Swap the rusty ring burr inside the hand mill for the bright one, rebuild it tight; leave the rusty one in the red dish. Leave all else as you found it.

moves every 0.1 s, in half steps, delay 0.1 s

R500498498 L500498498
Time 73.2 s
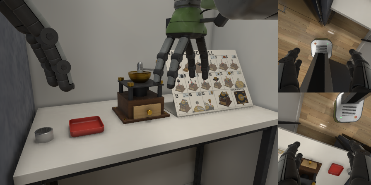C514 R527518360500600500429500430126t518426647i518574647m482574647r482426647e528483288 L463510295500600500571500570126t518574647i518426647m482426647r482574647e459475223

R500494496 L500494498
R500484496e500486500 L500486496e500486500
R500476496e500478500 L500478496e500478498
R500478498e500480500 L500478496e500480500
hold
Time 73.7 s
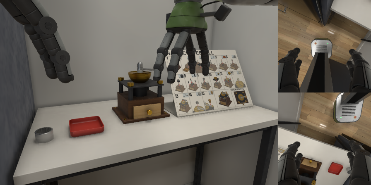C514 R527515360500600500429500430126t518426647i518574647m482574647r482426647e528480288 L463506295500600500571500570126t518574647i518426647m482426647r482574647e459471223

hold
hold
hold
hold
B502497498
B507491495
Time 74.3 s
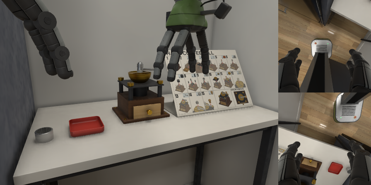C514 R527515360500600500429500430126t518426647i518574647m482574647r482426647e528480288 L463506295500600500571500570126t518574647i518426647m482426647r482574647e459471223

B513484490
B518476486
B523468482
B528461478
B533456474
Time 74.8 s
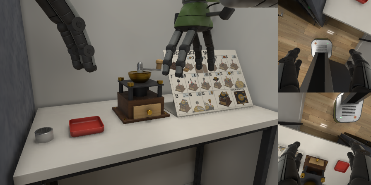C514 R536514374500600500425500434126t518426647i518574647m482574647r482426647e534480303 L469506313500600500575500566126t518574647i518426647m482426647r482574647e461471242

B536451471
B538446469
B541443467
B542441466
B543440465
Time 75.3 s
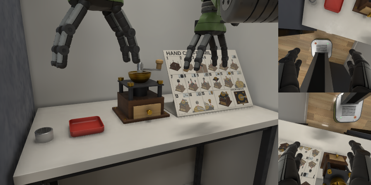C514 R559514404500600500418500443126t518426647i518574647m482574647r482426647e549480333 L485506350500600500582500557126t518574647i518426647m482426647r482574647e470471280

B543440465
B543441466
B541443468
B538446469
B535451471
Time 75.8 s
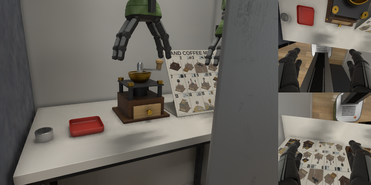C514 R587515433500600500412500453126t518426647i518574647m482574647r482426647e568479363 L507506389500600500588500547126t518574647i518426647m482426647r482574647e483471320

B532456474
B528463478
B523469482
B518476486
B512483490
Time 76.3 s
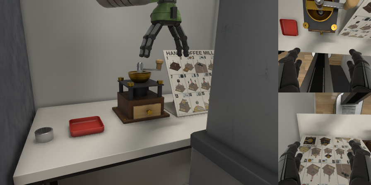C514 R606515449500600500409500459126t518426647i518574647m482574647r482426647e582479380 L523506411500600500591500540126t518574647i518426647m482426647r482574647e494471344

B506491495
hold
hold
hold
hold
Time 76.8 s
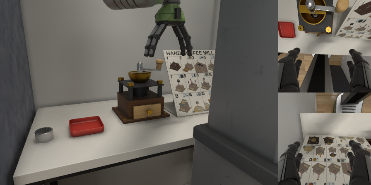C514 R608514450500600500408500460126t518426647i518574647m482574647r482426647e584479382 L525506412500600500592500540126t518574647i518426647m482426647r482574647e496471347

hold
hold
hold
hold
hold
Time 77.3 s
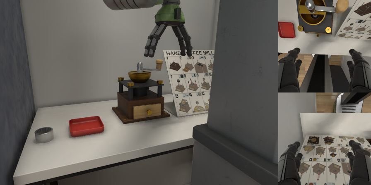C514 R609515451500600500408500460126t518426647i518574647m482574647r482426647e584480383 L526506413500600500592500540126t518574647i518426647m482426647r482574647e496471347

hold
E509503
E533510
E567519
E601529
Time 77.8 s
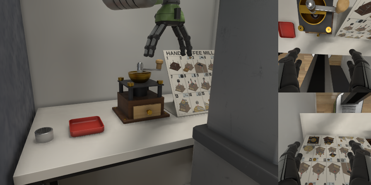C514 R608515450500600500408500460126t518426647i518574647m482574647r482426647e584480383 L525506413500600500592500540126t518574647i518426647m482426647r482574647e496471347

E626536
E636539
E629537
E607531
E572521
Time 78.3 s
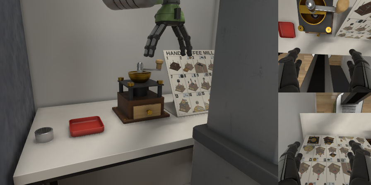C514 R608515450500600500408500460126t518426647i518574647m482574647r482426647e584480383 L525506413500600500592500540126t518574647i518426647m482426647r482574647e496471347

hold
hold
hold
hold
hold
hold
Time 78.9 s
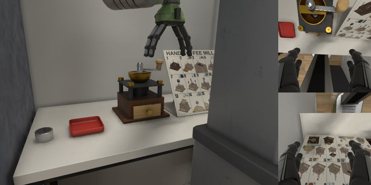C514 R608515450500600500408500460126t518426647i518574647m482574647r482426647e584480383 L525506413500600500592500540126t518574647i518426647m482426647r482574647e496471347

R499492506t500501500i500499500m500499500r500501500 L494506499500504500500t500499500i500501500m500501500r500499500
R498486518t500507500i500494500m500494500r500506500 L484512500500510500500t500493500i500507500m500507500r500493500
R500476535t500512500i500488500m500488500r500512500 L463518499500518500500t500488500i500512500m500512500r500488500
R501466552t500511500i500489500m500489500r500511500 L442522495500526500500t500489500i500511500m500511500r500489500e484518481
R500452573500504500500t500508499i500490499m500490499r500510499 L421524491500538500500t500491500i500511500m500511500r500489500e479522469
R500442589500506500500t500506500i500489500m500489500r500511500 L405524486500544500500t500494500i500511500m500511500r500489500
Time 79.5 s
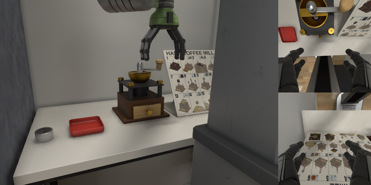C514 R609509459500600499408500460106t518439647i518561647m482561647r482439647e587473393 L517510412500600500597500525107t518561647i518439647m482439647r482561647e493475343

R501434602503512499500t500505500i500489500m500489500r500511500 L400524488500546500500t500495500i500511500m500511500r500489500
R497432608503516499500t500506500i500488500m500488500r500512500 L402524487502544501500t500495500i500511500m500511500r500489500e487512471
R479432607503522499500t500507500i500489500m500489500r500511500 L419516490502538501500t500494500i500511500m500511500r500489500
R454440598503526499500t500508500i500489500m500489500r500511500 L437512492501530503500t500492500i500511500m500511500r500489500
R420460573504528500500t500508500i500488500m500488500r500512500 L458506496499518502500t500491500i500511500m500511500r500488500
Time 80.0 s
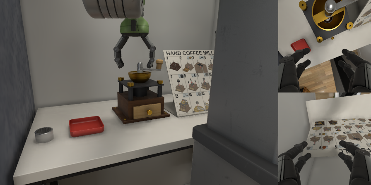C514 R606494486500600498404499474079t518449647i518544647m482544647r482456647e590456418 L494516410501600500599499488080t518552647i518455647m482455647r482545647e490476336

R390480545504528500500t500509500i500488500m500488500r500512500 L475504494499510502500t500491500i500512500m500512500r500488500
R374494526503528499500t500509500i500488500m500488500r500512500 L489500495t500491500i500512500m500512500r500488500
R370498517503530499500t500509500i500489500m500489500r500511500 Lt500492500i500512500m500512500r500488500
R371502515502530501500t500512500i500494500m500494500r500506500 Lt500489500i500506500m500506500r500494500
R373504516502528501500t500512500i500495500m500495500r500505500 L499500497t500488500i500505500m500505500r500495500
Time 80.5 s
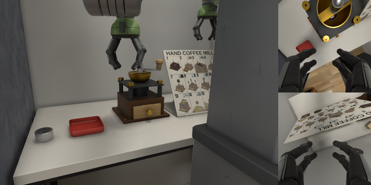C514 R578490497501600499400501499048t518463647i518527647m482527647r482473647e578455425 L489517410500600500598500481049t518538647i518473647m482473647r482527647e490476336

R373504516502528501500i500499500m500499500r500501500 Lt500488500
R373508509502530501500t500505498i500489497m500489497r500511497 Lt500495498i500510497m500510497r500490497
R375518494502528501500t500502500i500499500m500499500r500501500 Lt500498500i500501500m500501500r500499500
R377530474502524501500t500505499i500494498m500494498r500506498 Lt500499500
R388542453501520503500t500513497i500485495m500485495r500515495 Li500496501m500496501r500504501
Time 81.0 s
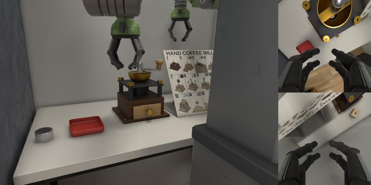C514 R545494499501600499403501524030t518474646i518520646m482520646r482479646e563459429 L489517410500600500598500481031t518526646i518479646m482479646r482521646e490476336

R398552437501516503500t500501501i500504501m500504501r500497501
R406558428501512503500i500508502 Lt500499500
R410560429502508501500t500494502i500511503m500511503r500489503
R418556435
R423550441
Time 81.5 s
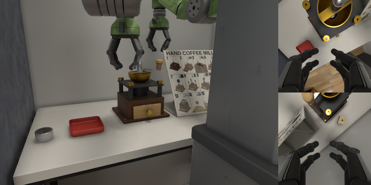C514 R520508483501600500406500535030t518476647i518523646m482523646r482477646e553474419 L489517410500600500598500481032t518524647i518476647m482476647r482524647e490476336

R439540451499500502500
R453530462
R471518475
R483510485
R494504491
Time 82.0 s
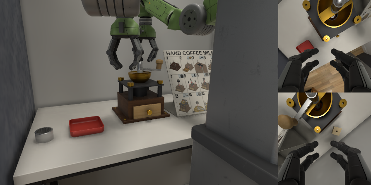C514 R507516473500600500406500535031t518476647i518524647m482524647r482476647e549480415 L489517410500600500598500481032t518524647i518476647m482476647r482524647e490476336

hold
hold
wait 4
R504498498 L502498497
hold
hold
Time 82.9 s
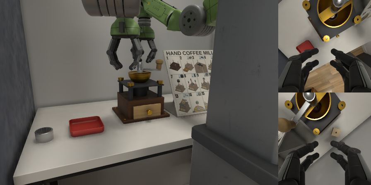C514 R506517473500600500406500535031t518476647i518524647m482524647r482476647e549481415 L489517410500600500598500481032t518524647i518476647m482476647r482524647e490476336

R502498497
hold
Rt500503500i500497500m500497500r500503500 L501500498t500497500i500503500m500503500r500497500
R505504499499500497500t500505500i500495500m500495500r500505500 L498506499t500495500i500505500m500505500r500495500
R512514500t500505500r500505500 L495514497t500495500i500505500m500505500r500495500
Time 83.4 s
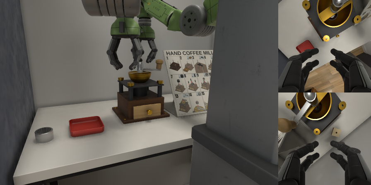C514 R507517473501600500406501535027t518479647i518521647m482521647r482479647e550481414 L489517410500600500598500481027t518521647i518478647m482478647r482522647e490476336

R521530501497500493500t500505500i500495500m500495500r500505500e504502500 L494530491500504500500t500495500i500505500m500505500r500495500
R528542501496500491500t500505500i500495500m500495500r500505500e508500498 L497544482500508500500t500495500i500505500m500505500r500495500
R538544491496500488500t500505500i500495500m500495500r500505500e513506489 L506562471500512500500t500495500i500505500m500505500r500495500
R545542480496498488500t500505500i500495500m500495500r500505500e518512483 L513574463502516501500t500495500i500505500m500505500r500495500
R539536475497500489500t500505500i500495500m500495500r500505500 L507566474502518501500t500495500i500505500m500505500r500495500
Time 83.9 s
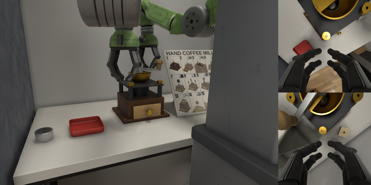C514 R515527472509600496407510535011t518487647i518514647m482514647r482486647e553482412 L489530405500600500596500473012t518513647i518486647m482486647r482514647e490483329

R529530476498500492500t500505500i500495500m500495500r500505500 L497546493500518500500t500495500i500505500m500505500r500495500
R517522484499500495500t500505500i500495500m500495500r500505500 L482506522500516500500t500495500i500505500m500505500r500495500
R506518494t500505500i500495500m500495500r500505500 L471474543500512500500t500495500i500505500m500505500r500495500
Rt500504500i500495500m500495500r500505500 L472470546t500496500i500505500m500505500r500495500e498476546
Rt500503499i500496499m500496499r500504499 L480490532500502500500t500498499i500504498m500504498r500496498e497484531
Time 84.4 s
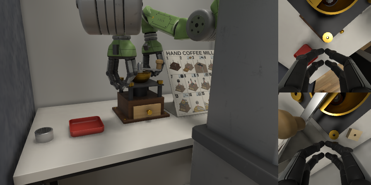C514 R518533468513599495407514535000t518494647i518508647m482507647r482493647e554485410 L484532410500600500593500462000t518506647i518492647m482492647r482507647e490483335

R501498498t500510495i500485493m500486493r500514493 L492504514t500490495i500515493m500514493r500486493e499496513
Rt500512494i500483491m500483491r500517491 L497508501t500488495i500517492m500517492r500483492e499506502
Rt500504499i500494498m500494498r500506498 L500504496t500496499i500506498m500506498r500494498e501504498
Ri500495498m500496498r500504498 Lt500497499i500505499m500504499r500496499
Rt500503498i500496498m500496498r500504498 Lt500498498i500505498m500504498r500496498
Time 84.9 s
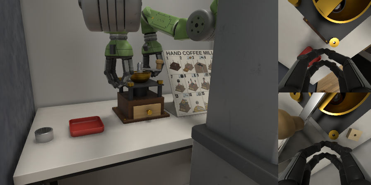C514 R518533468513599495407514535000t518495647i518507647m482506646r482494646e554485410 L483533412500600500592500462000t518505647i518493647m482494646r482506647e490482336

Rt500503498
hold
Rm500496498 Lr500496498
Rr500504498 Li500504498m500504498
hold
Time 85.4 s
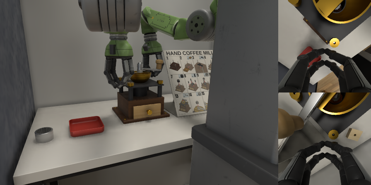C514 R518533469513599495407514535000t518495646i518507647m482507646r482494646e554485410 L483533412500600500592500462000t518506646i518494646m482494646r482506646e490482336

R501498494 L502500501
R502502482 L501502514
R497504475 L504502524
R475502487t500502498i500496498 L527500509t500497499
R450502505 L552498487
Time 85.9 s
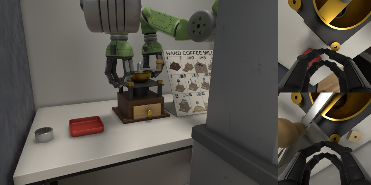C514 R517533466513599496407514535000t518492647i518503645m482506646r482494646e554485408 L485534416499600500592501462000t518503645i518492647m482493646r482506646e489483340

R431500514 L567500471t500497498i500510495m500509496r500491496
R431502514i500505501 L568502469t501497498i500526487m500520489r500480489
R467504512t500508497i500507503 L540498473t503497497i500539476m500529480r500471480
R517502510t502515494i500491496m500485493r500515493 L499500483t502494496i500542476m500529481r500471481
R566498500t501520489i500478487m500474485r500526485 L463498503
